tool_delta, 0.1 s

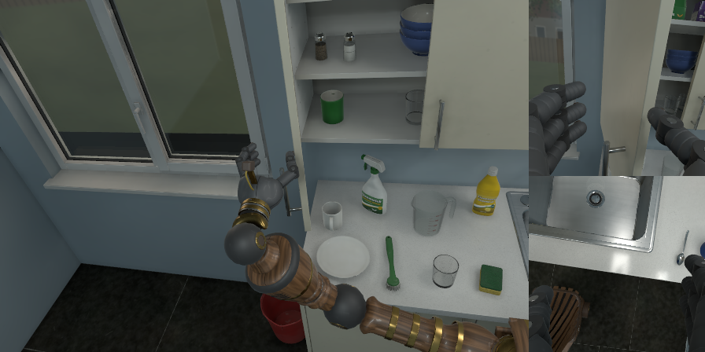R 1053 968 600, 9 91 40, 100 -9 -2, 126, tips 0 -75 145, 23 74 147, 0 74 147, -23 74 147. L -71 558 727, 23 -7 97, 97 -1 -23, 62, tips 0 41 145, 23 -39 147, 0 -39 147, -23 -39 147. Camera 2221, -10 64 76, 99 15 0

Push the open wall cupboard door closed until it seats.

R500499499500500500500 L483468526495502499478t500488500i500512500m500512500r500512500
